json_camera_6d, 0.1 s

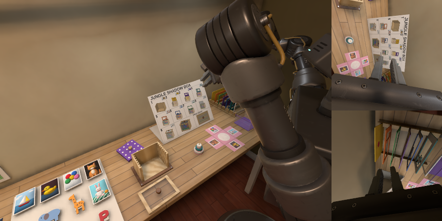R 470 -230 1216, -33 77 55, 77 56 -32, 19. L 165 -123 707, -30 37 88, -21 -92 32, 18. Base. Camera 721, -5 -83 -55
{"right": {"position": [0.470, -0.230, 1.216], "rotation": [0.546, -0.316, 0.776, 0.769, 0.556, -0.315], "gripper": 0.019}, "left": {"position": [0.165, -0.123, 0.707], "rotation": [-0.931, 0.089, -0.354, -0.211, -0.923, 0.321], "gripper": 0.018}, "base": [0.000, 0.000, 0.000]}

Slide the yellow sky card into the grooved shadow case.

{"right": {"position": [0.479, -0.230, 1.237], "rotation": [0.656, -0.222, 0.722, 0.701, 0.533, -0.473], "gripper": 0.019}, "left": {"position": [0.177, -0.132, 0.712], "rotation": [-0.897, 0.212, -0.387, -0.347, -0.881, 0.321], "gripper": 0.018}, "base": [0.000, 0.000, 0.000]}
